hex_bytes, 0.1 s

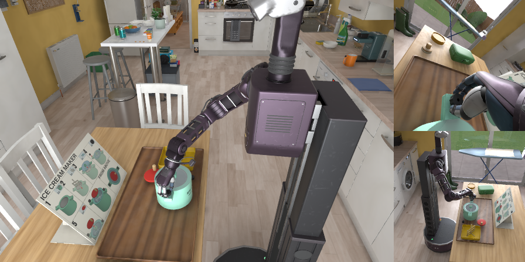R -136 801 734, 1 100 0, -60 1 -80, 20, tips 11 23 105, 21 54 106, 5 56 105, -8 33 49, -18 33 44. Base. Camera 956, -1 56 83, 100 2 0

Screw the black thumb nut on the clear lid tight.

8008008007E680FAB2EFC8008008008008008008008008007F480C7F87FE80D7F9800800800
